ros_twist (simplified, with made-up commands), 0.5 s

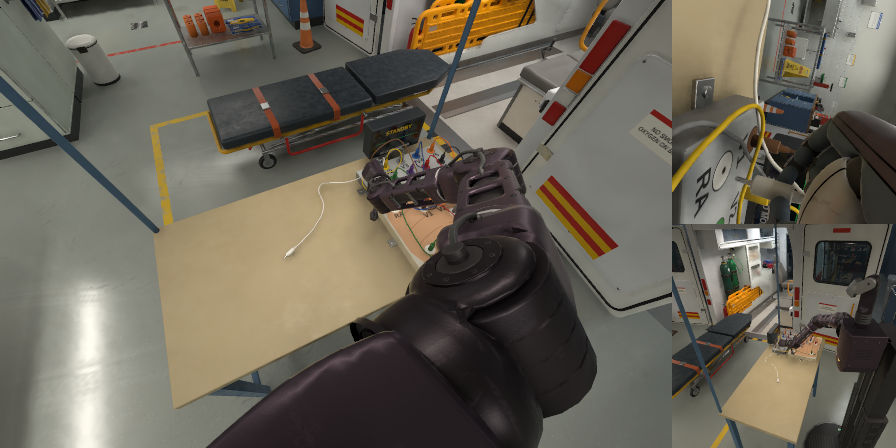R 461 -537 927, 11 -83 -55, 99 8 7, 3, tips 13 27 90, 15 47 92, 6 38 52, -9 36 47, -18 35 43. Base. Head -40 57. Camera 104 -49 1552, 41 -35 -84, -65 -76 0

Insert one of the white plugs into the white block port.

twist: {linear: {x: 0.001, y: -0.002, z: -0.020}, angular: {x: 0.04, y: -0.10, z: 0.00}}
gripper: {position: 0.000}
thumb: {thumb_x: 0.000, thumb_y: 0.000, thumb_z: 0.000}
index: {index_x: 0.000, index_y: 0.000, index_z: 0.000}
middle: {middle_x: 0.000, middle_y: 0.000, middle_z: 0.000}
ring: {ring_x: 0.000, ring_y: 0.000, ring_z: 0.000}
little: {little_x: 0.000, little_y: 0.000, little_z: 0.000}
cmd_vel: {linear: {x: 0.000, y: 0.000}, angular: {z: 0.000}}
head: {pan: 0.00, tilt: 0.00}
